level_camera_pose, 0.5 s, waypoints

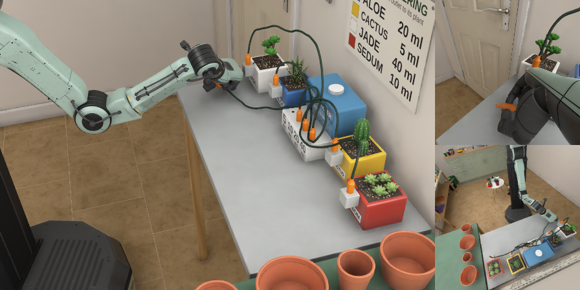R -46 886 1453, -28 88 40, 82 0 58, 3, tips 23 38 129, 25 68 130, 8 52 77, -13 50 69. Camera 907, -3 61 79, 100 5 0
R489721613472588540582500558003t500500500i500500500m500500500r500500500

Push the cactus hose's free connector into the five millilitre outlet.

R487718612476590536581498559000t501510495i502491495m500502499r500502498
